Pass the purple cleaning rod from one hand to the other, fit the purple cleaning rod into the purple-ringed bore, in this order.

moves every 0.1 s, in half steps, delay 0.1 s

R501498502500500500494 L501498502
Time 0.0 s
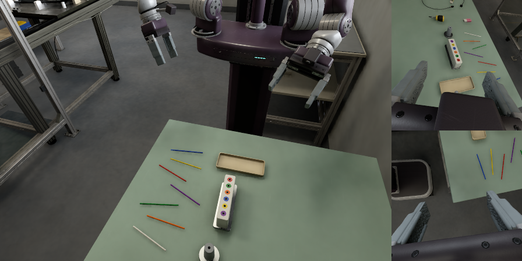C544 R473598439531590468468478408094e492498490 L558595375441554439423487563094e594502442

R503508480501504497500
R506524449499508494493
R510538423500512491500
R511546409501516490494
R511548405499516489500 L500500500
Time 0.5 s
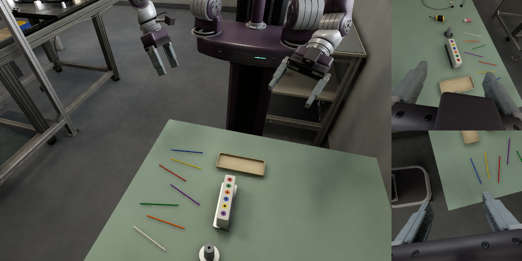C544 R475604427533588467461481410075e487501483 L558594375441554439423487563094e594502442

R511546405499516489494
R512546406499518489500
R512546406497518490493
R511546405496518489500
R510546403498518488500
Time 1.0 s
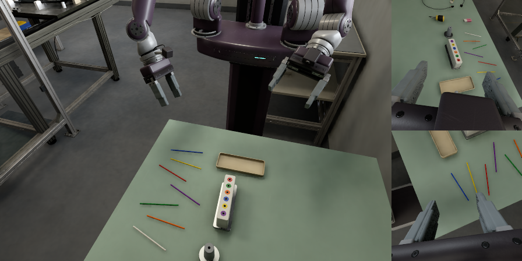C544 R477617401537585462446486417062e480514463 L558595375441554439423487563094e594502442

R510546403499518489500
R512546402497518490500
R513546404497516490500
R511544405496516489500
R510544403498518488500
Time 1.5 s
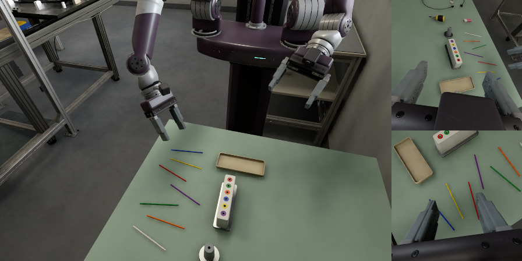C544 R480630375540581457434493426062e479532445 L558595375441554439423487563094e594502442

R510546403499518489500
R509544410497516490500
R509536422495516491500
R505524447497512495500
R503508477
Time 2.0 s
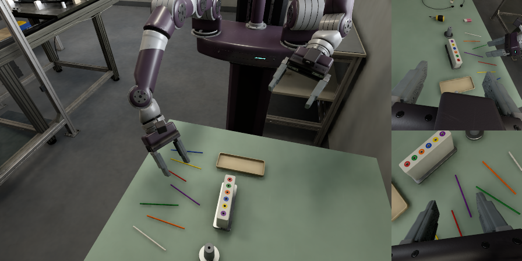C544 R483642352541577452424500436062e480556434 L558595375441554439423487563094e594502442

hold
hold
hold
hold
hold
R498498501
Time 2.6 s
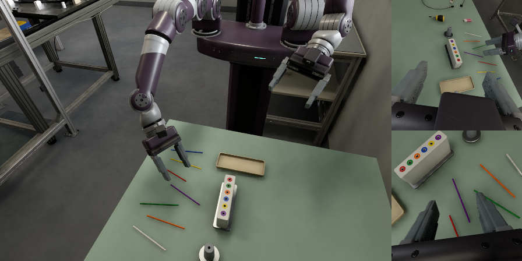C544 R483642350541577451423500437062e480559433 L558595375441554439423487563094e594502442

hold
hold
R501502502500500500481
R497528499
R495556498500500500467
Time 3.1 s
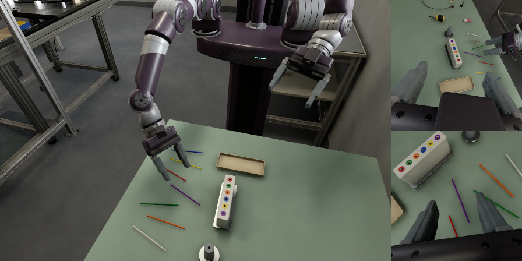C544 R483642350541577451423500437057e480560433 L558595375441554439423487563094e594502442

R492568498
R491564496
R492548498
R496534500497500499500
R498522501
